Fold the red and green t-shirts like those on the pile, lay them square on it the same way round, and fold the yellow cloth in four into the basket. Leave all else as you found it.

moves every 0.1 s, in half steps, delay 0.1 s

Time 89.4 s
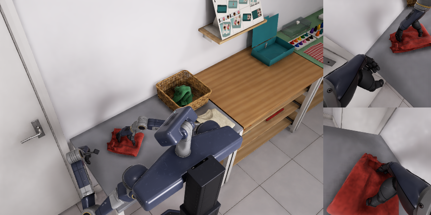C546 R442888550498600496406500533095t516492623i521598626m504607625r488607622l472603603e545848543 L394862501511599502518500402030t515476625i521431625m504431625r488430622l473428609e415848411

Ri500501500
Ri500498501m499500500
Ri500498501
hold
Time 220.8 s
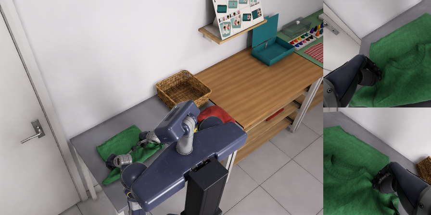C546 R469887544491600499449497586000t515539626i521548625m504550626r487551622l472551610e562854501 L431887507503600509576503435000t515460625i521449626m504449626r487450622l472449610e468858411

Rt502519492i499491497m501495497 Lt500494500
Rt503524489i498488495m501494496 Lt500494499m500502499
Lt501485495i499507497m501505497
Lt502477491i498512495m501507496
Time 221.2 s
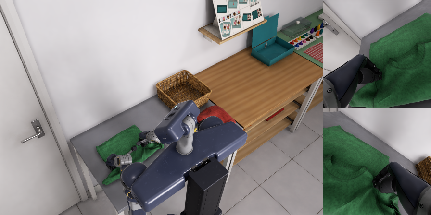C546 R469887544491600499449497586000t512542624i517550625m504550625r487547622l472549610e562854501 L431887507503600509576503435000t515459626i521451625m504451626r487453622l472451609e468858411

Rt505522491 Lt503472489i498514494m501509496
hold
hold
hold
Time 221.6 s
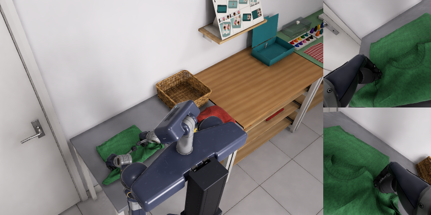C546 R469887544491600499449497586000t511543624i517550625m504549625r487547622l472549610e562854501 L431887507503600509576503435000t514456625i523452625m504454625r487453622l472451609e468858411

hold
R502498498 L502498498
R504494496502500502500 L502494496502502500500
R504488494502498504500 L504488494504504500500
R506482492502496504500 L506482490504506500500
R508478492502496504500 L506478490504508502500
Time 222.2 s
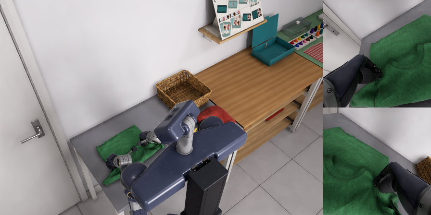C546 R470886543490599499448495585000t511543624i517550625m504550625r487547622l472549610e563855499 L431886506503599510575504434000t514456625i523452625m504454625r487453622l472451609e473858411

R508478490502496506500 L506476490506510502500
R506478490502496506500 L506478490506508500500
R506480492502496504500 L504480490504506500500
R504486494502498502500 L502486492504504502500
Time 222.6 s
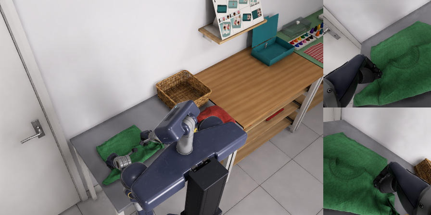C546 R471881541486599500445492583000t511542624i517550625m504550625r487547622l472549610e564856494 L433880504503599514570508429000t514456625i523452625m504454625r487453622l472451609e480858411

R502492496t505514495i503493497m500497498r500504500l500503500 L502492496502504500500t501501499i498498500m500496500r500496500l500496500
R502496498l500504500 L502496498
Rt504513496i502494498 L502498498500500500500
Rt503507498i500497499m501498500 Lt500496499i499503499m500499500
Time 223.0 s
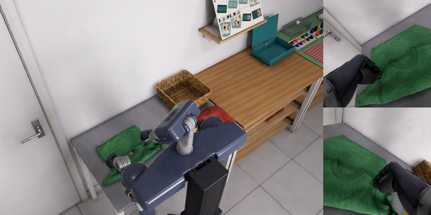C546 R472880541485599501445491583000t513543624i521550625m503550625r487550622l472552609e564856493 L433879504503599515569509428000t515458625i521448626m504451625r487450622l472447609e482857411

Rt502501499i500499499m500499500 Lt501495499i500504499
Ri500499499
Rm500499499 L500500498t500497499i500503499
Rt501504499i500498500
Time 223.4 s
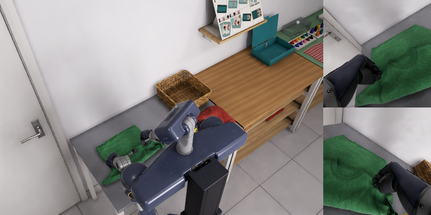C546 R472880541485599501445491583000t513542624i521551625m503550626r487551622l472553610e564856493 L433879504503599515569509428000t515457625i522448626m504450625r487449622l472447609e482857411

Rm501499499
hold
hold
Ri500498499
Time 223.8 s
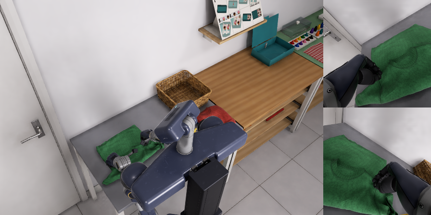C546 R472880541485599501445491583000t514542624i521551626m504551625r487551622l472553610e564856493 L433880504503599515569509428000t514457625i522448626m504450625r487449622l472447609e482857411

hold
Li500502499
hold
Lt500497498
hold
Lt500496498i499503499
